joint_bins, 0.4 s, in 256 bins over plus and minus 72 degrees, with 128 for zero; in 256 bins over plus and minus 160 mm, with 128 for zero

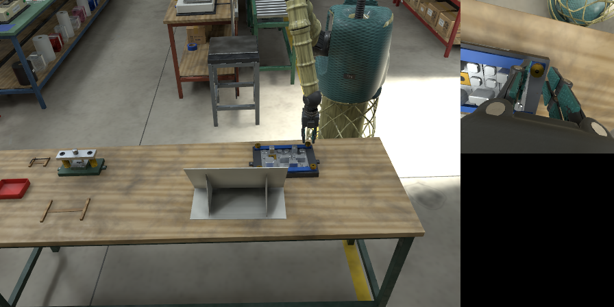R joints 142 8 14 131 -50 -19 44, 550 -150 93, 1 1 -100, -19 98 1, 34. Torso joints 697. Base. Camera 2095 -18 1276, -72 -26 -64, -30 95 -5

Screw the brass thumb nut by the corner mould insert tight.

151 120 122 139 124 146 135 156 128 128 128 128
